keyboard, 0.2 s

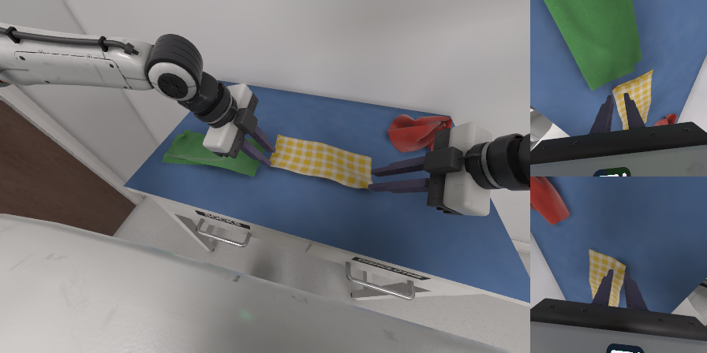R 254 335 231, -27 85 45, -31 37 -88, 25. L 6 335 307, 48 86 18, 32 -36 88, 25. Base. Head 14 54. Camera 1145, 0 81 58, 100 0 0

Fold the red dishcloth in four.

R> d8 r18 w3 k2 j1 z3 L> a4 r18 w3 k2
